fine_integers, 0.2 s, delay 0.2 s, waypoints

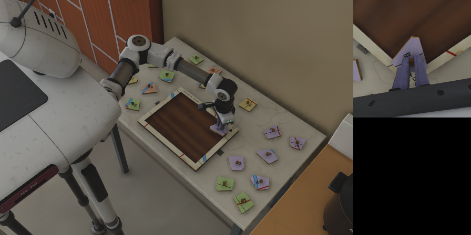R 683 -180 46, 0 -1 -100, 46 89 -1, 11. Base. Camera -13 -636 1223, 41 42 -81, 71 -71 -1
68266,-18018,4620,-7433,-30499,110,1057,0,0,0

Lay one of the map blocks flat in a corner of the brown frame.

68179,-17818,3594,-7364,-30509,185,44,-37,40,1
